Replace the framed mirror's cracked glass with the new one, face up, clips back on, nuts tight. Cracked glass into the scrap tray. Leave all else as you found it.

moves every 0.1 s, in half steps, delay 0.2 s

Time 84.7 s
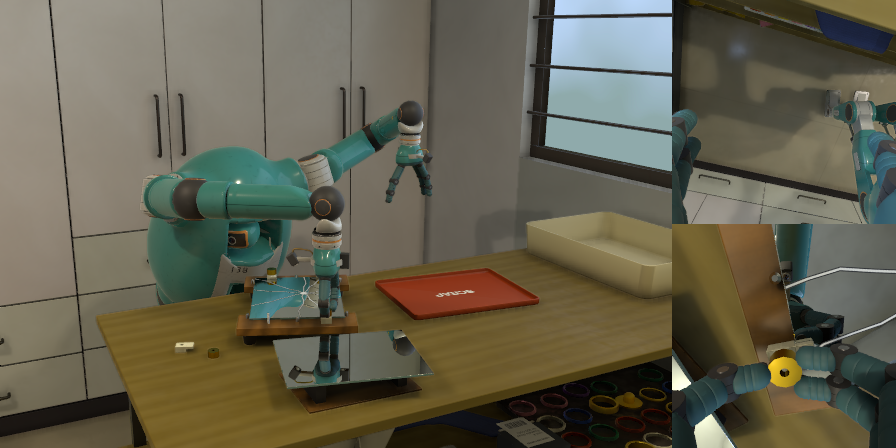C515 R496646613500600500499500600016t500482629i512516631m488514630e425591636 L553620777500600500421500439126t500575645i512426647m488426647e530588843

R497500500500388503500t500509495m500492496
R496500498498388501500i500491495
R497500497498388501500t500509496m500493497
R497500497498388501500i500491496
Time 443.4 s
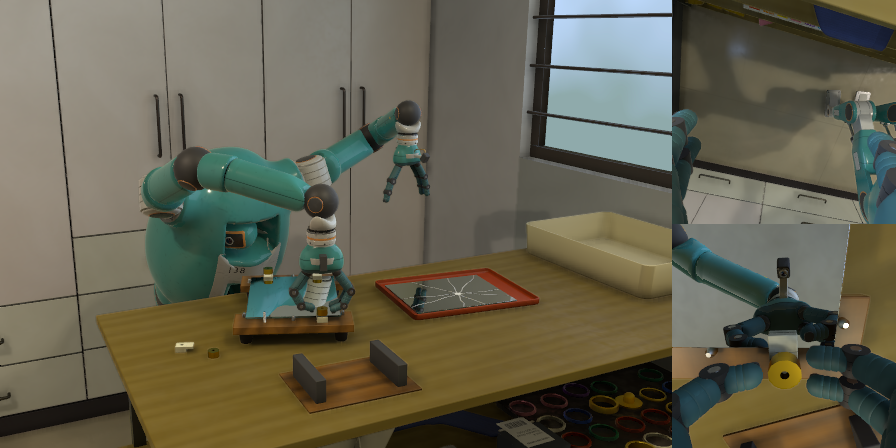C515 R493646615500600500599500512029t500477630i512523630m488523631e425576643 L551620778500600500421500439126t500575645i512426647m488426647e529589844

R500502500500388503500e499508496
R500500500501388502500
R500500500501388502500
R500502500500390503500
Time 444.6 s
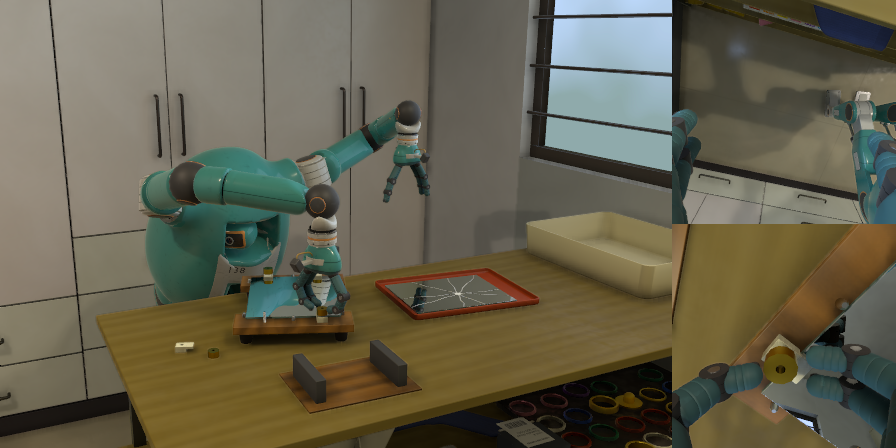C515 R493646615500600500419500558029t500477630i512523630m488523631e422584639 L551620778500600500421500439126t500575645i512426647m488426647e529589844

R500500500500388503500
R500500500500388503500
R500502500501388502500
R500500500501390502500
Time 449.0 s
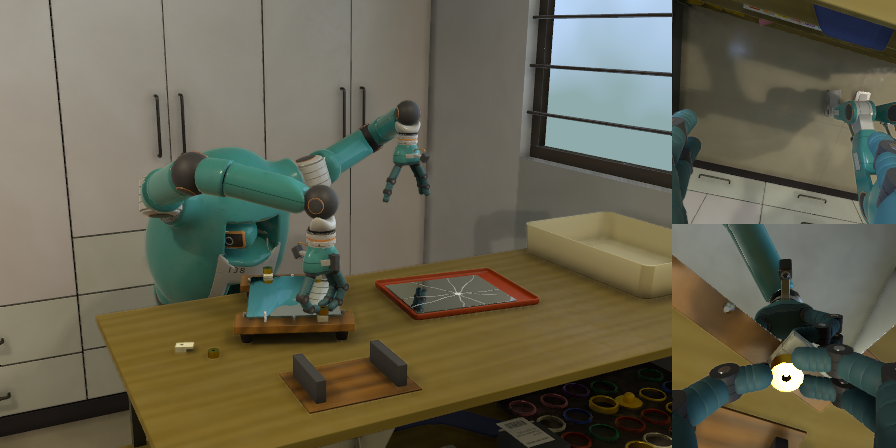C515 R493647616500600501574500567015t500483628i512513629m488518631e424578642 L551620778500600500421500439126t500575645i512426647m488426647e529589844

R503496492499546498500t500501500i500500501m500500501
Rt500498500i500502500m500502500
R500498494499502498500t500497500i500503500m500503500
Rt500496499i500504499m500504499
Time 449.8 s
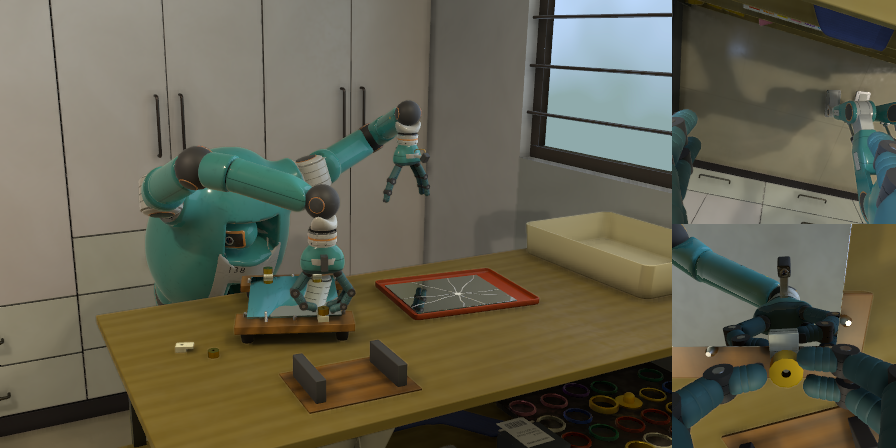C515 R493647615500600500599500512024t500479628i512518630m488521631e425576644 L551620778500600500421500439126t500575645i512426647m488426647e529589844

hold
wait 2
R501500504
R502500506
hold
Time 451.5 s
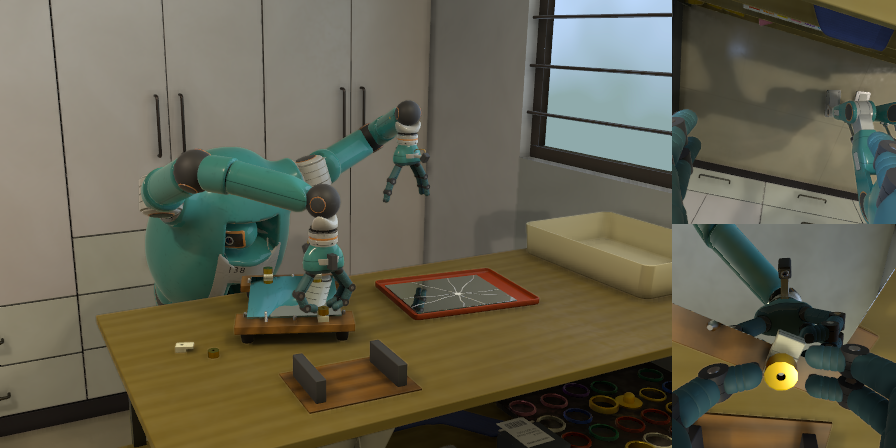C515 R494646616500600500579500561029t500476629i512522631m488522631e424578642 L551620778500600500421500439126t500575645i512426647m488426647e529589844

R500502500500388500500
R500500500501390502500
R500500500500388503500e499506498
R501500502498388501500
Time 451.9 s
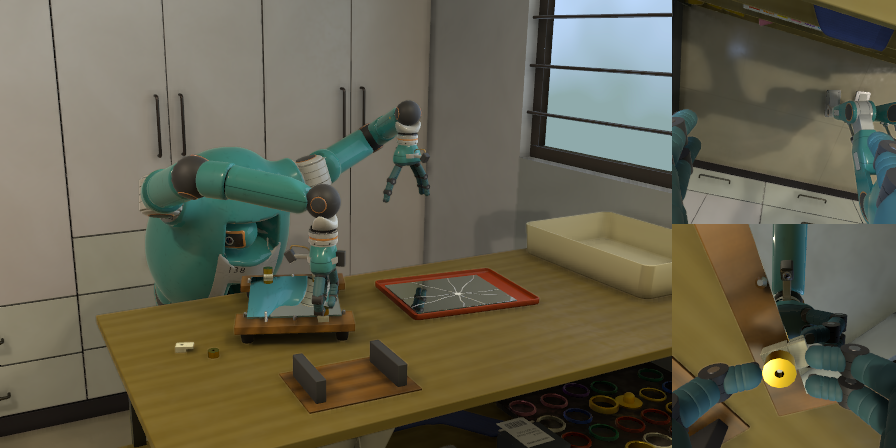C515 R494646616500600500509500600029t500476630i512522631m488522631e423581641 L551620778500600500421500439126t500575645i512426647m488426647e529589844

R498500501500388503500
R497500500500388503500
R500500500501388502500
R500500500501388502500
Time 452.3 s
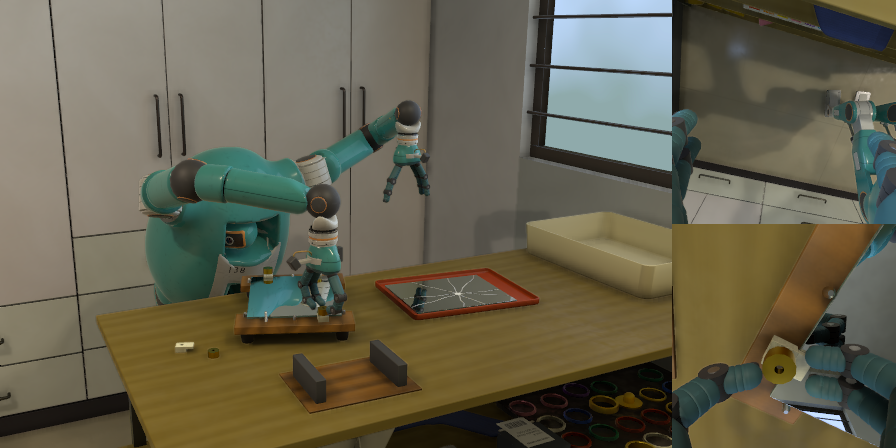C515 R494646616500600500433500574029t500476630i512522631m488522631e423583640 L551620778500600500421500439126t500575645i512426647m488426647e529589844

R500502500498388501500
R500500500498388501500
R500500500501388502500e500502500
R500500500501388502500
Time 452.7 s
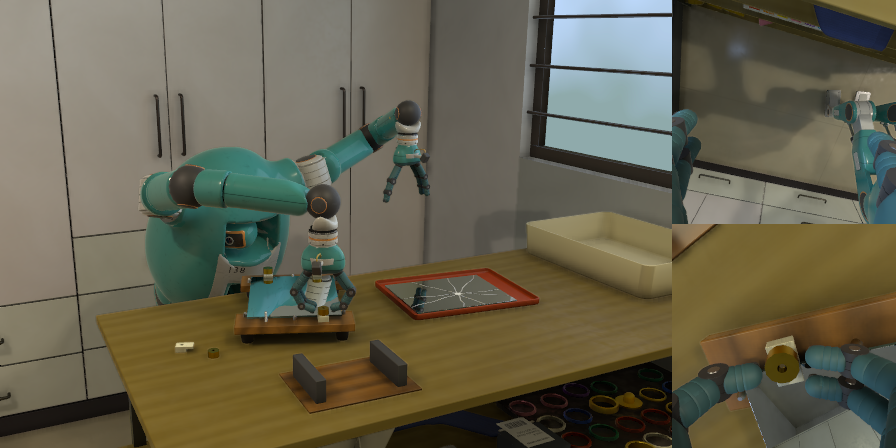C515 R494646616500600500400500500029t500476630i512522631m488522631e422585639 L551620778500600500421500439126t500575645i512426647m488426647e529589844

R501500502498388501500
R500500500500388503500
R500500500500388503500
R500500500501388502500
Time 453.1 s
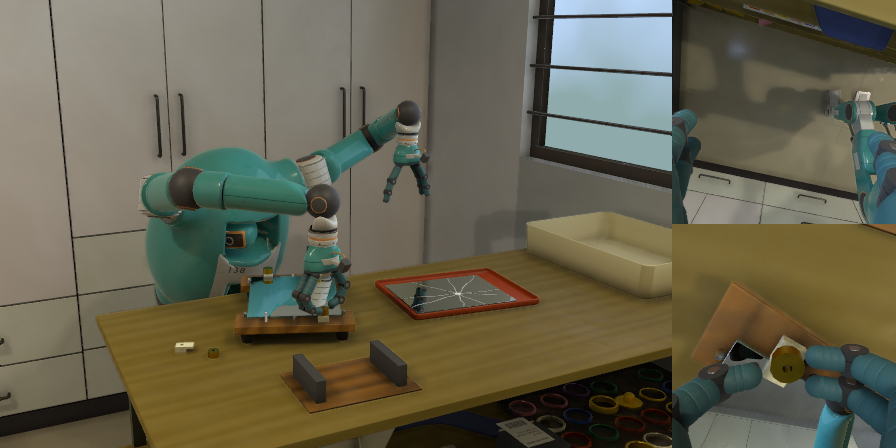C515 R494646616500600500432500427029t500476630i512522631m488522631e422586638 L551620778500600500421500439126t500575645i512426647m488426647e529589844

R500500500501388502500
R500500500501388502500t500505500i500496500m500496500
R500500500500388500500t500506500i500495500m500495500
R500500500498394501500i500495500m500495500
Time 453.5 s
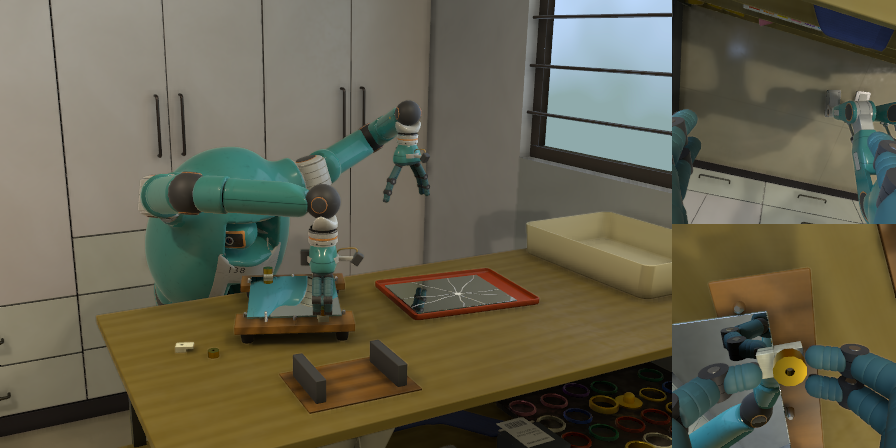C515 R494646616500600500509500400029t500476630i512522631m488522631e422589638 L551620778500600500421500439126t500575645i512426647m488426647e529589844

R500500500498434501500t500503500i500495500m500499500
R501500502500476500500t500502500i500495500m500501500
Rt500502500
Rt500503500i500500499
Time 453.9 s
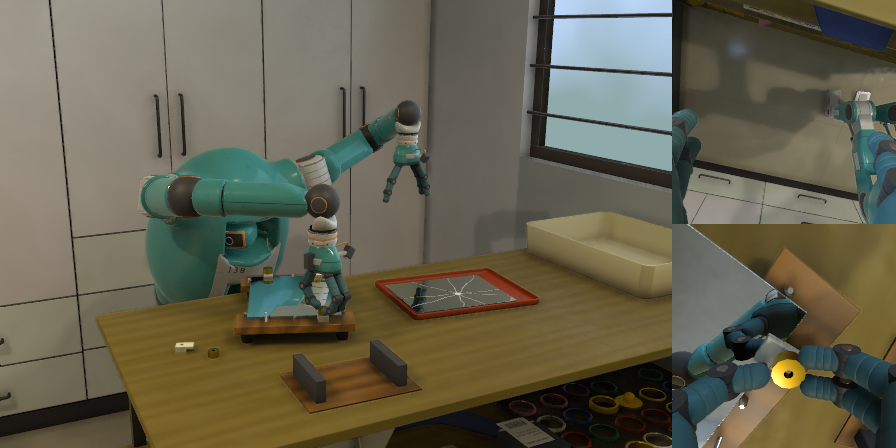C515 R493646616500600499570500429019t500482630i512517631m488518631e422590637 L551620778500600500421500439126t500575645i512426647m488426647e529589844

R500500500500508500500t500504497i500495497m500494497
R500500500500546500500t500507494i500492495m500490495e505490503
R500500500500588500500t500508494i500491495m500489495
R498500501500608500500i500492496m500490496
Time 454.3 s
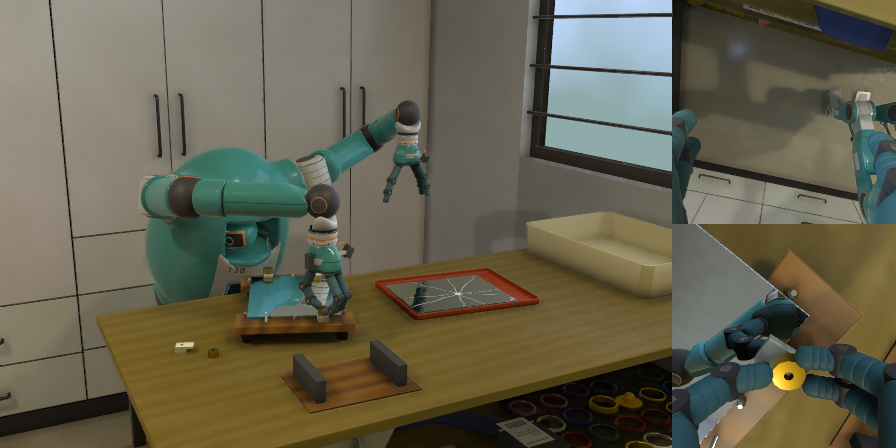C515 R494646616500600500570500429016t500484630i512515631m488520631e422590637 L551620778500600500421500439126t500575645i512426647m488426647e529589844

R497498500500614497500t500508495i500491496
R496498501500614497500t500509494m500489495
R494498502500614500500i500490495
R495500504500614500500t500508495i500491495e501486504
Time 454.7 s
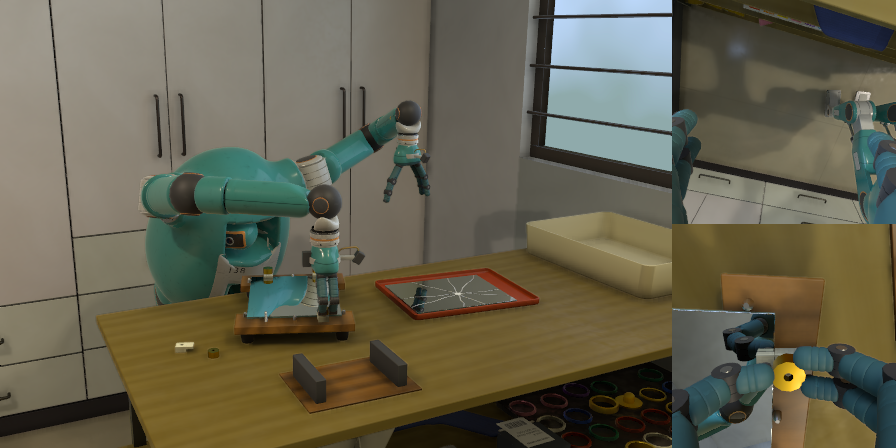C515 R494646616500600500507500400015t500485628i512514630m488519630e422589638 L552620778500600500421500439126t500575645i512426647m488426647e529589844

R498498504500614497500
R497498505500612497500i500492496m500490496
R497498505502614499500t500507496
R498498507502614499500m500491496
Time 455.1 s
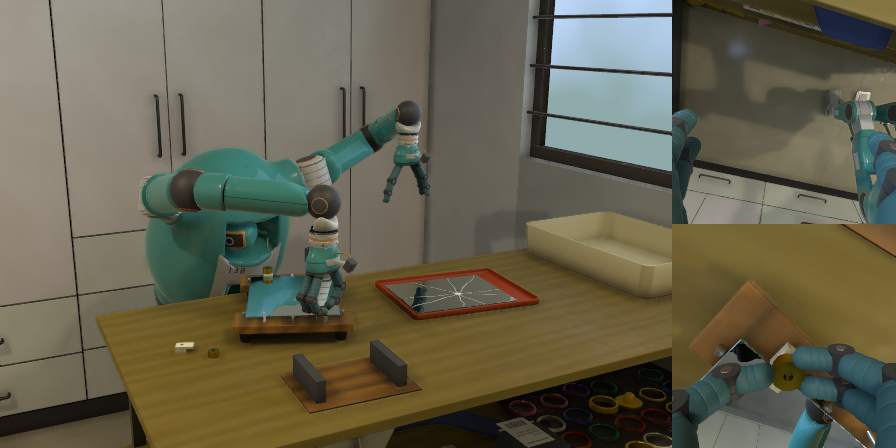C515 R494646615500600500431500428015t500485628i512514630m488519630e422587638 L551620778500600500421500439126t500575645i512426647m488426647e529589843

R500498506500612497500i500493496
R501498507499612498500t500507496e502484506
R501498507502612499500
R504498507502612499500m500492497
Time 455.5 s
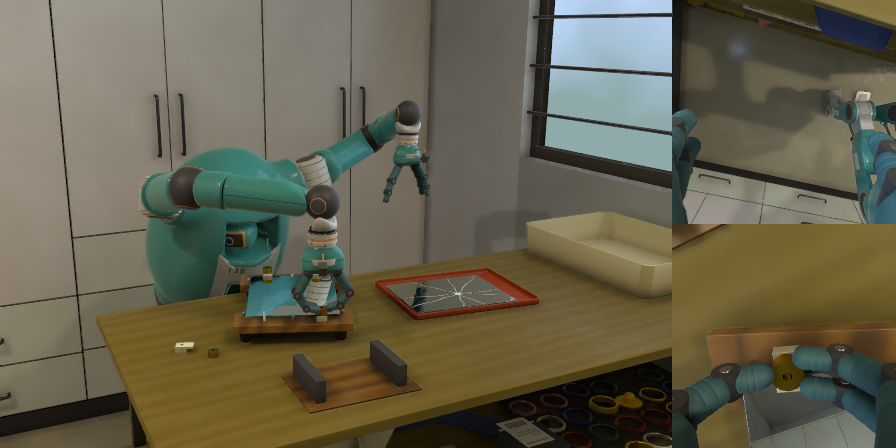C515 R493646615500600500400500503015t500484629i512514630m488518630e422586639 L551620778500600500421500439126t500575645i512426647m488426647e529589843

R501498504500614497500t500507496i500494497
R504498505500614497500
R504498505500612497500e507482508
R505498503499612498500
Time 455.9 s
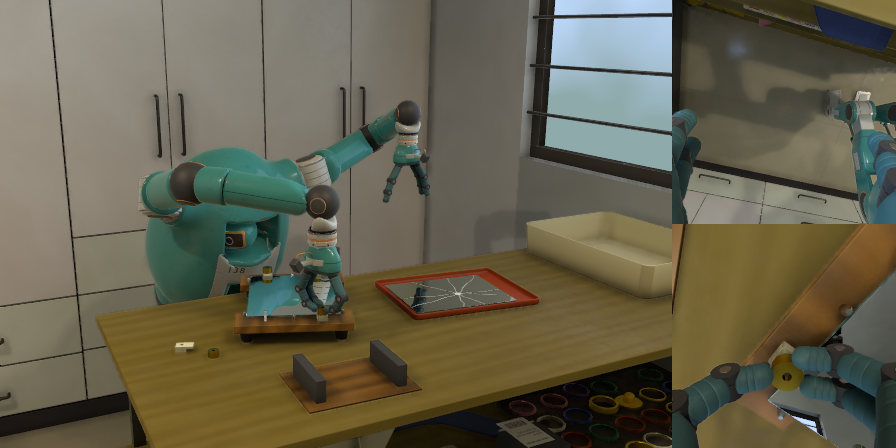C515 R493647616500600500435500576015t500484629i512514630m488518630e423583639 L551620778500600500421500439126t500575645i512426647m488426647e529589844

R505498503499614498500
R507498502500612497500
R506498500500612497500t500506496i500495497m500493497
R504498499500614497500
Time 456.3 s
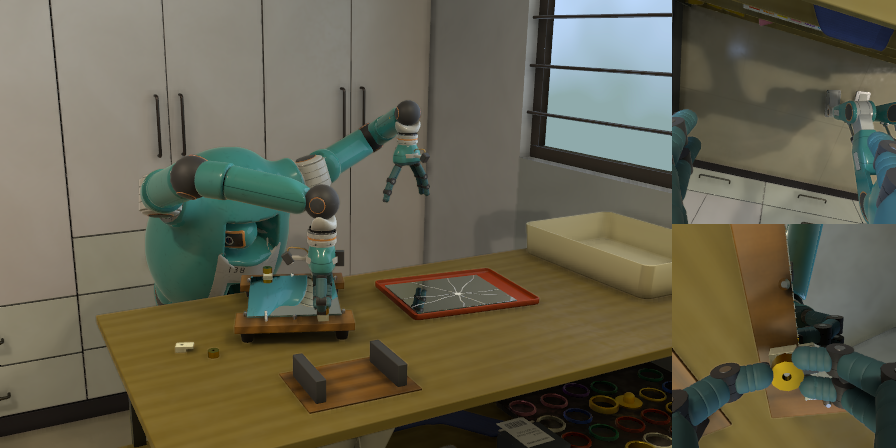C515 R493647616499600500511500599015t500484629i512513630m488518630e423580641 L551620778500600500421500439126t500575645i512426647m488426647e529589844

R506498498497614497500
R505498496497614497500
R503498495500604497500t500505497i500496498m500495498e508484512
R502496493500568497500t500502499i500499499m500498499
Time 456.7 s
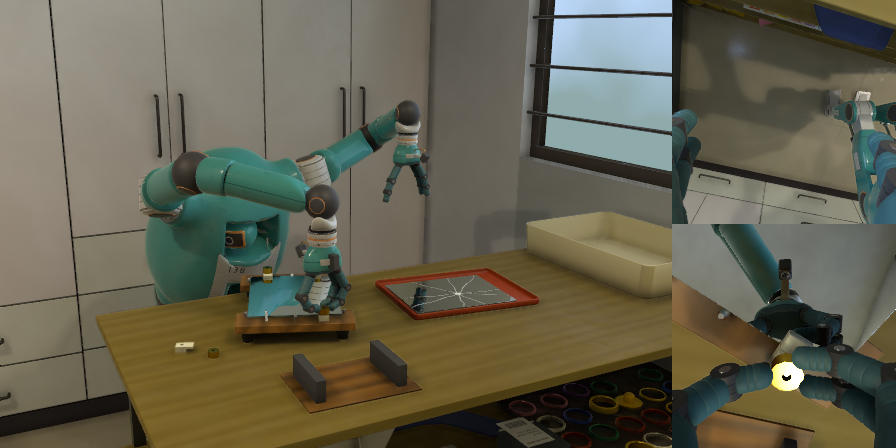C515 R493647617500600500581500559015t500484629i512513630m488518630e424578642 L551620778500600500421500439126t500575645i512426647m488426647e529589844

R502496493499528498500t500499500i500501500m500501500
Rt500498500i500502500m500503500
Rt500497500i500503500m500504500
R500500494500500500500t500496500i500504500m500505500
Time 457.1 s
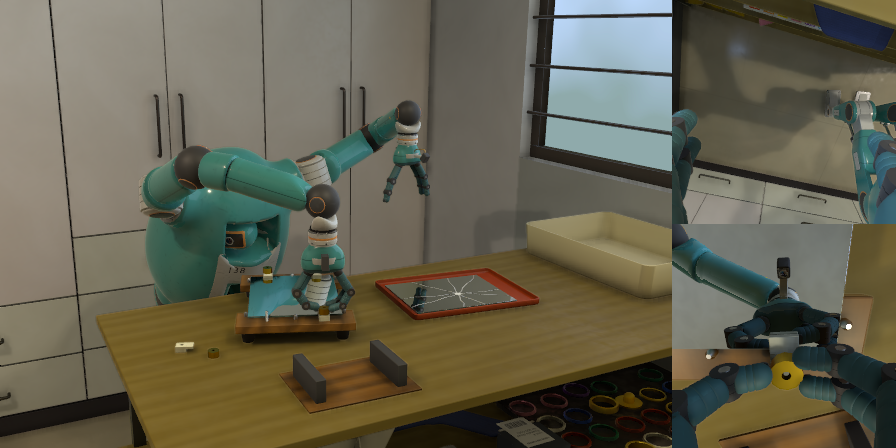C515 R494647617500600500599500513016t500483629i512514630m488518630e425576644 L551620778500600500421500439126t500575645i512426647m488426647e529589844

Rt500495500i500508500m500503500
Ri500508499m500501500
Ri500505500
Ri500501500
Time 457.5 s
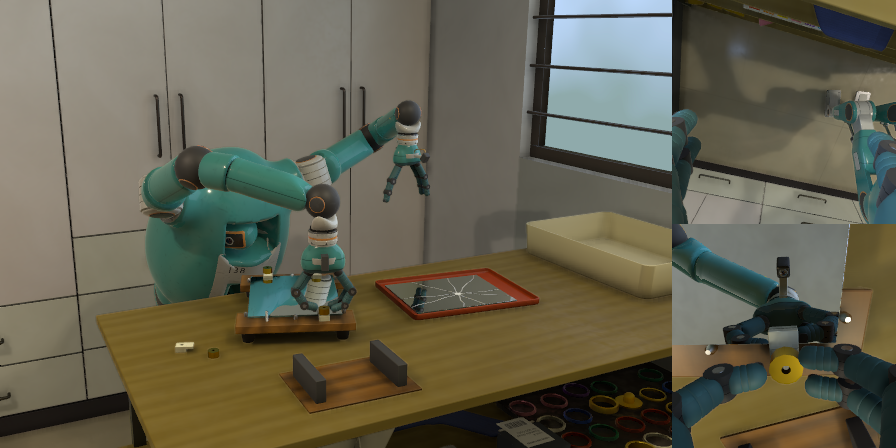C515 R494647616500600500599500512025t500479629i512519631m488522630e425576644 L551620778500600500421500439126t500575645i512426647m488426647e529589843

hold
hold
Ri500499500
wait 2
R501500504
R502500509
hold
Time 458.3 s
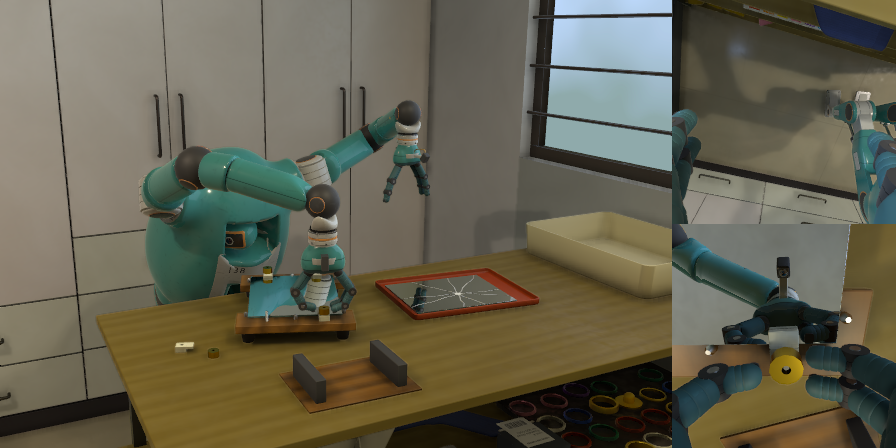C515 R494647616500600500599500512029t500476629i512523630m488522630e425576644 L551620778500600500421500439126t500575645i512426647m488426647e529589843

R501500502
hold
hold
R501500502500454500500
R501500502500408503500
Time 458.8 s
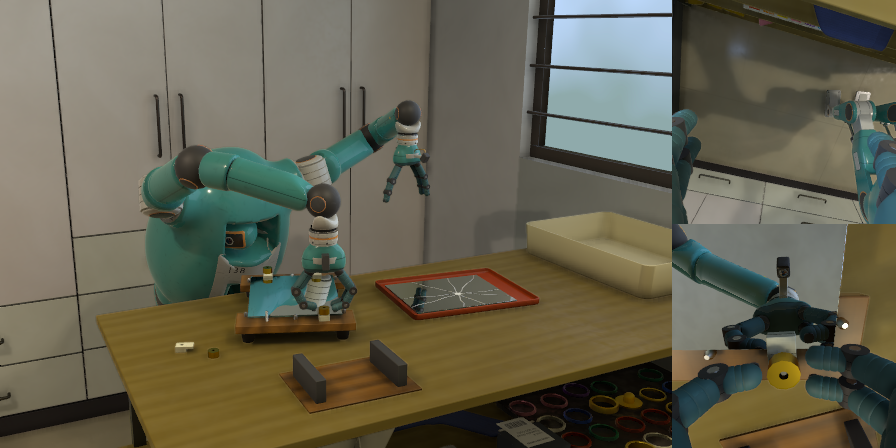C515 R494647617500600500599500512029t500476629i512523630m488522630e425576644 L551620778500600500421500439126t500575645i512426647m488426647e529589843

R499500498500390503500
R499500498500388503500
R499500498500388503500
R500500500500388503500
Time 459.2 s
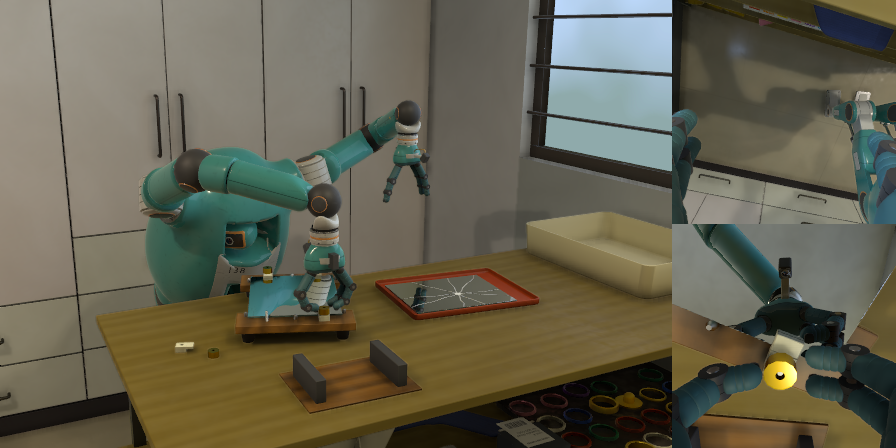C515 R494646617500600500579500561029t500476629i512522630m488522630e425578643 L551620778500600500421500439126t500575645i512426647m488426647e529589843

R500502500500390500500
R498502501500388500500
R498502501500386503500
R501500502500388503500e502506499
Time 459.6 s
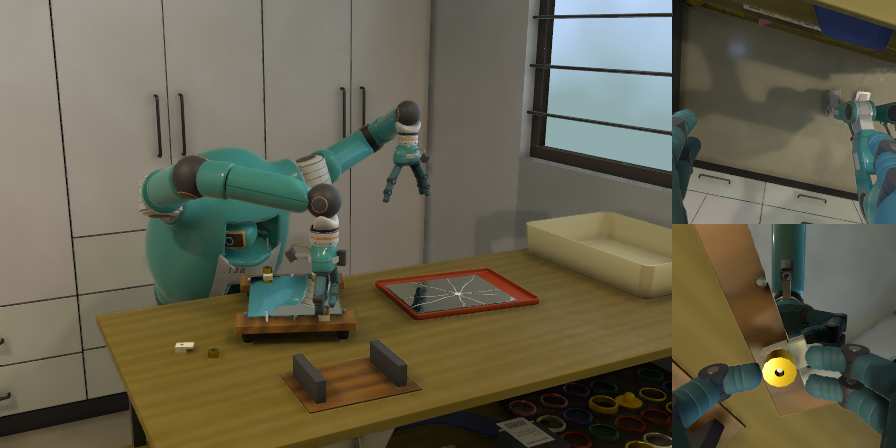C515 R494646617500600500509500600029t500476629i512522630m488522630e423581641 L551620778500600500421500439126t500575645i512426647m488426647e529589843

R501500502500390503500
R500500500498388501500
R500502500500386500500
R500500500501388502500
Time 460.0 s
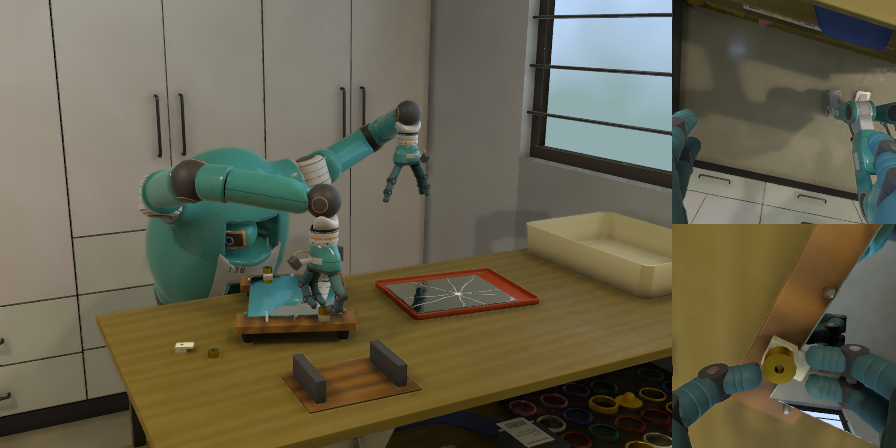C515 R494646617500600500432500574029t500476629i512522630m488522630e423583640 L551620778500600500421500439126t500575645i512426647m488426647e529589844

R499500498500390503500
R500500500498388501500
R500500500498388501500
R500500500500388503500e500504500
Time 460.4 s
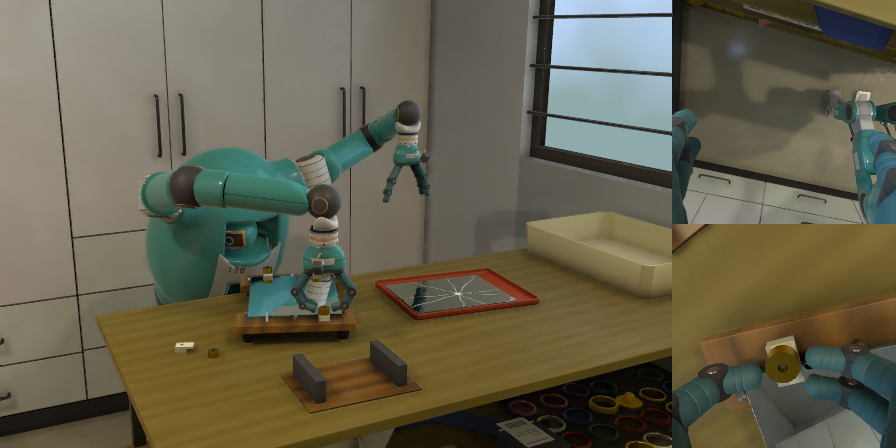C515 R494647617500600500400500499029t500476629i512522630m488522630e422585639 L551620778500600500421500439126t500575645i512426647m488426647e529589844

R500500500500388503500
R501500502501390502500
R500500500501388502500
R500500500500388500500
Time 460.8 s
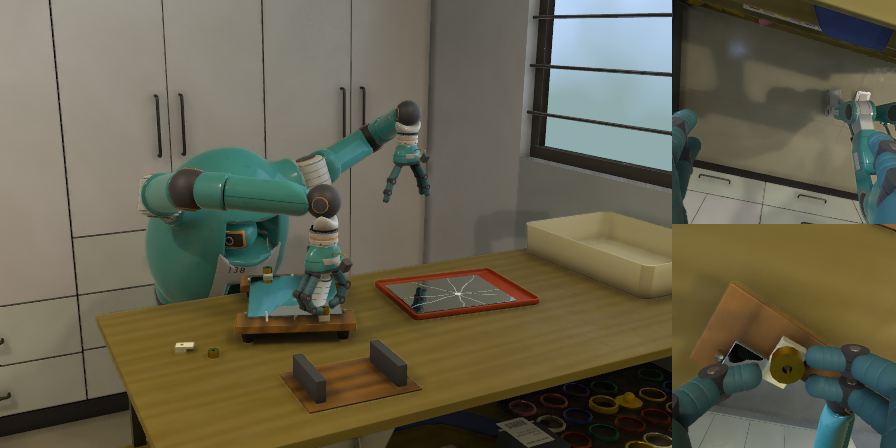C515 R494646617500600500433500426029t500476629i512522630m488522630e422587638 L551620778500600500421500439126t500575645i512426647m488426647e529589844

R500502500498388501500
R500500500500388503500t500504500i500496500m500496500
R500500500500388503500t500505500i500495500m500495500
R500502500501396502500m500495500e500502500
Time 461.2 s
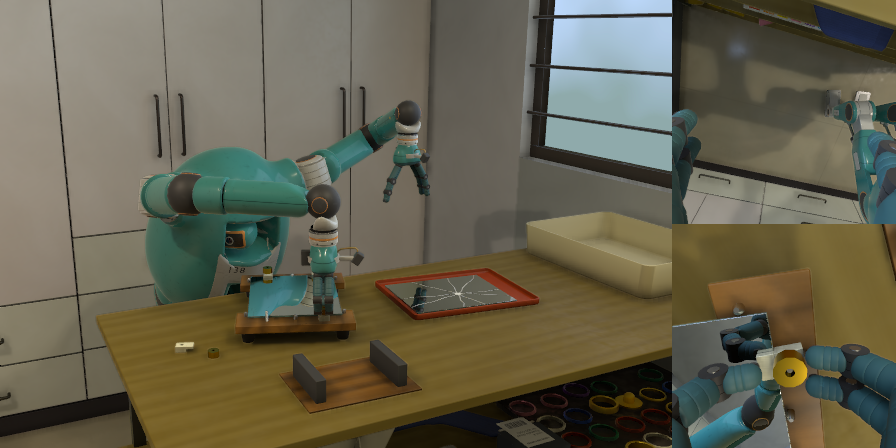C515 R494647617500600500509500400029t500476629i512522630m488522630e422589637 L551620778500600500421500439126t500575645i512426647m488426647e529589844

R500500500500434500500t500503500i500495500m500501500
R501498502500474500500t500502500i500495500m500501500
Rt500502500i500495500
Rt500503500i500495500
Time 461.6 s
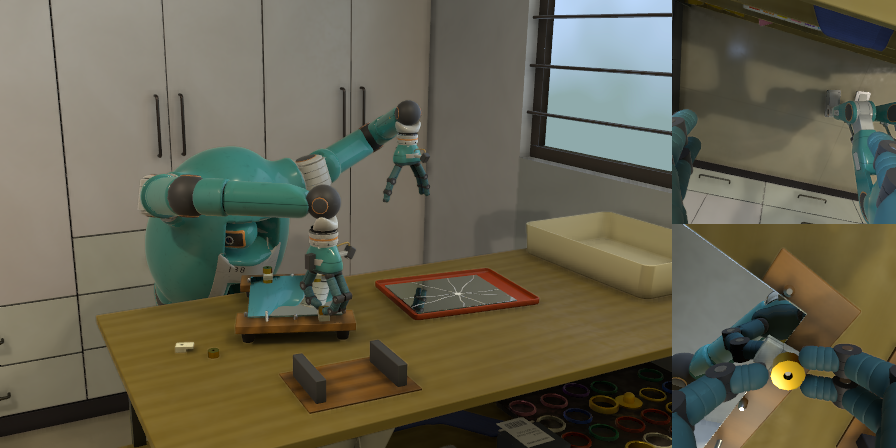C515 R494646617500600500571500429020t500481629i512518630m488519631e422590637 L551620778500600500421500439126t500575645i512426647m488426647e529588844

Rt500504500i500501500
R500500500500508500500t500501500i500501500
R500500500500546500500t500504497i500494497m500494498
R499500498499586498500t500510493i500488494m500489495
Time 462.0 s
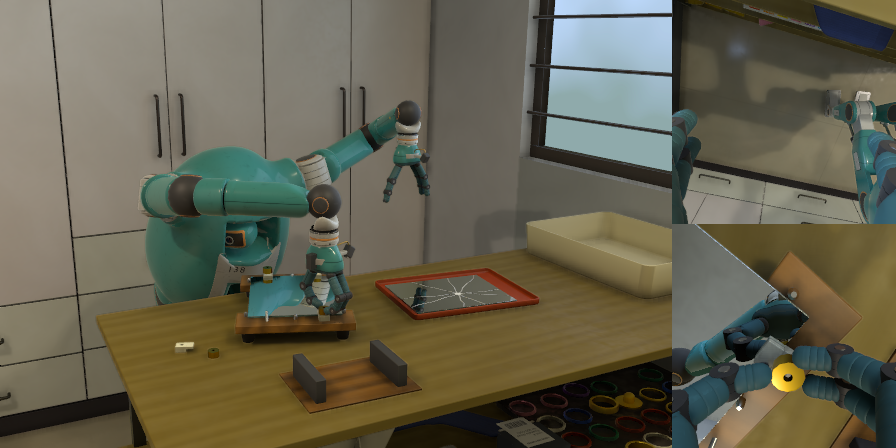C515 R494646617500600500572500431016t500483629i512514631m488520631e422590637 L551620778500600500421500439126t500575645i512426647m488426647e529588844

R499500498499604498500t500510493
R497500500502606499500t500511493i500488493m500488494
R496500501502608499500t500513492i500487492m500487493e497490503
R496500501499608498500t500514491i500485491m500485492
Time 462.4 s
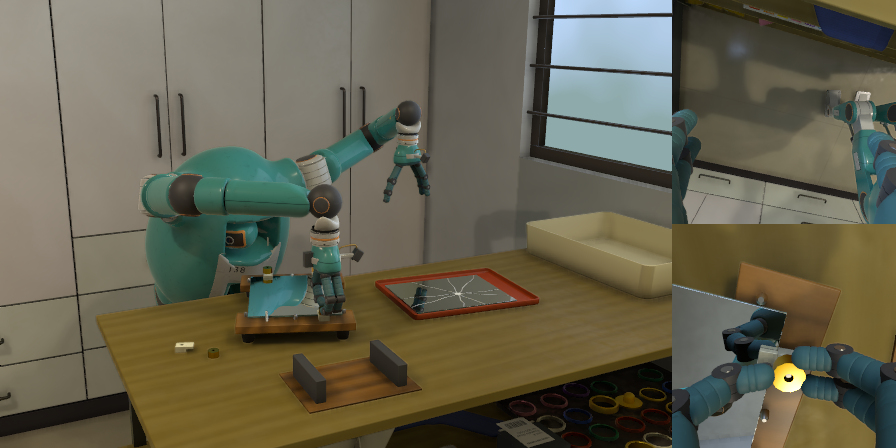C515 R495647617500600500529500404014t500485628i512513630m488519631e422589637 L552620778500600500421500439126t500575645i512426647m488426647e529588844

R494500502500610500500
R495500504502610499500
R497500505500610497500
R497500505499608498500e497486503
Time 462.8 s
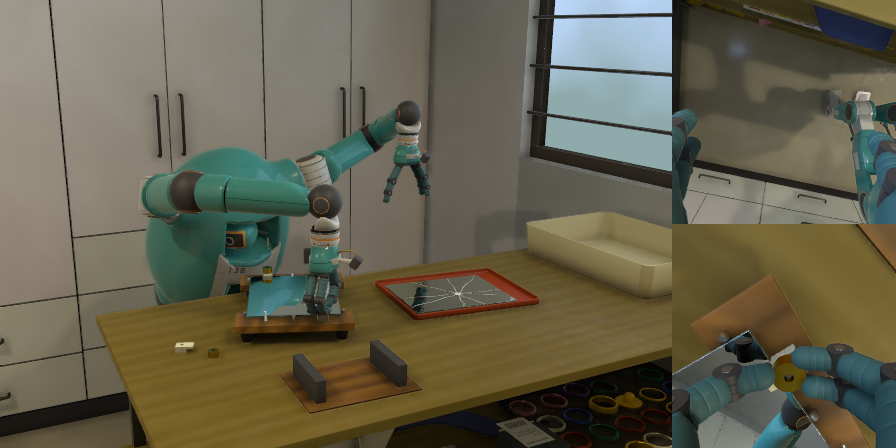C515 R494647617500600500452500412014t500485628i512513631m488519630e423588638 L552620778500600500421500439126t500575645i512426647m488426647e529589844

R498500507502608499500
R499500508502608499500
R499500508502608499500
R502500509502610499500
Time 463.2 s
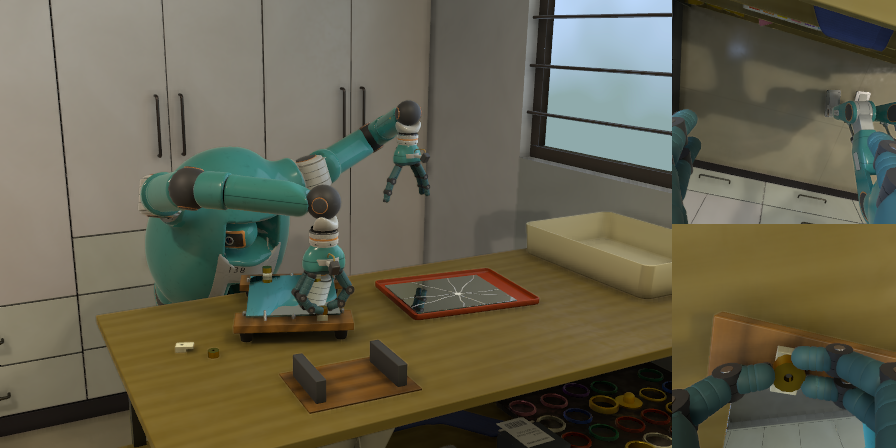C515 R494647616500600500403500474014t500485628i512513631m488519630e422586638 L551620778500600500421500439126t500575645i512426647m488426647e529589844

R502500509500608497500e501486504
R505500509499608498500e505482509
R504500507499608498500
R504500505500608497500
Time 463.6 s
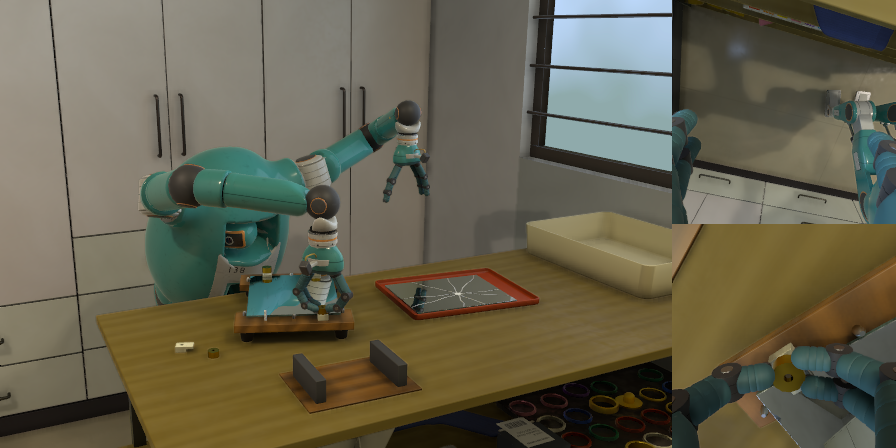C515 R494647616500600500414500551014t500485629i512513631m488519630e422584639 L551620778500600500421500439126t500575645i512426647m488426647e529589844

R503500503500608497500
R504500502500602497500
R504500502502566499500
R504498499
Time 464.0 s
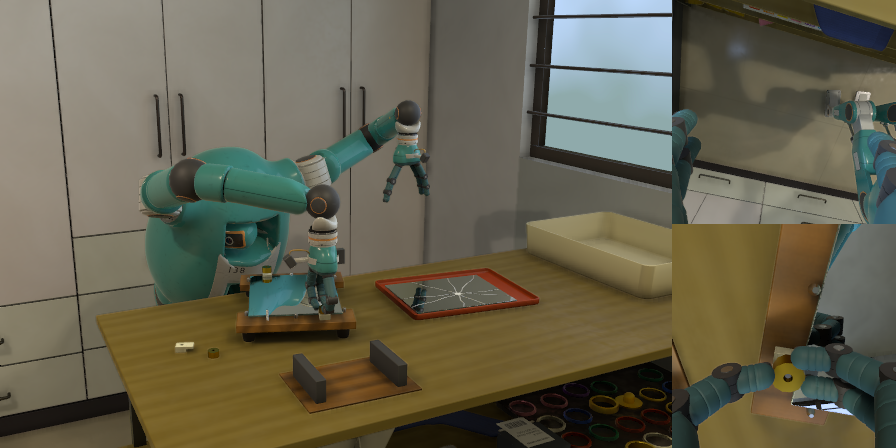C515 R494647617500600500476500597014t500485629i512513630m488519630e423582640 L551620778500600500421500439126t500575645i512426647m488426647e529589844

hold
R504498499499502498500
hold
hold
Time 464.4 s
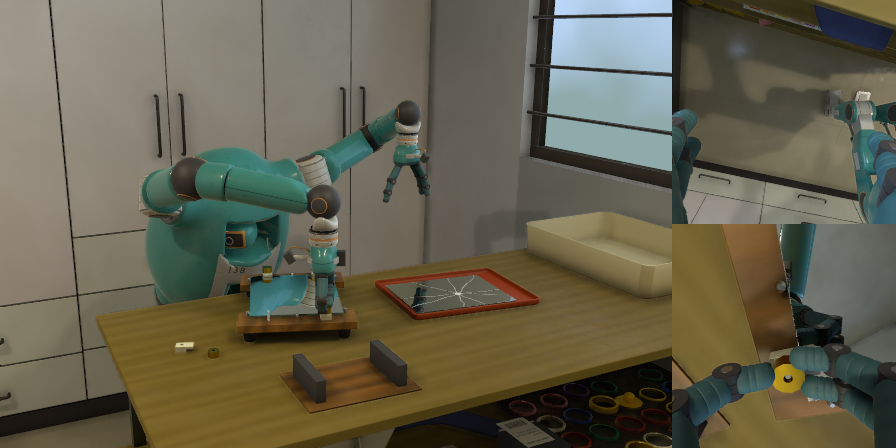C515 R494647617500600501504499600013t500485629i512512630m488519630e423581640 L551620778500600500421500439126t500575645i512426647m488426647e529589844

R502498499500532500500
R502498499500566500500
R502498499499580498500t500516490i500486491m500483492e505484509
R502500499499582498500t500516490i500492497m500481491
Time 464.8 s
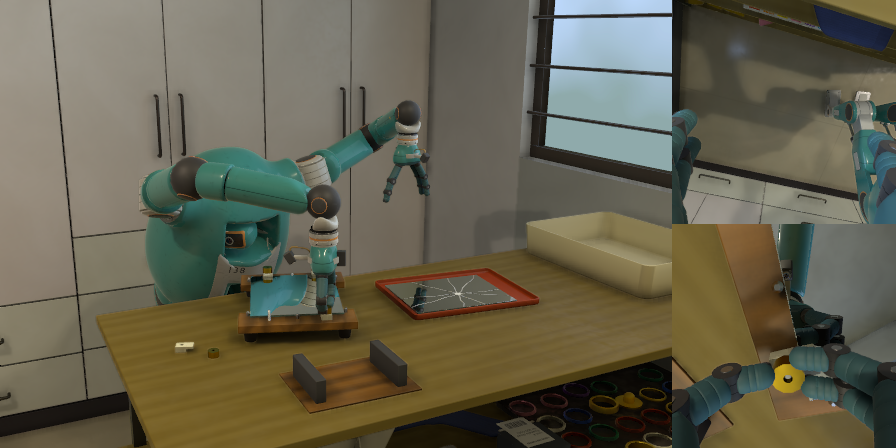C515 R494647617500600500513500599013t500485629i512511630m488519630e423581641 L551620778500600500421500439126t500575645i512426647m488426647e529589844

R502500499500582497500
R500500500500582497500t500515491i500498502m500479490
R500500500500582500500
R500500503500574500500t500512493i500499502
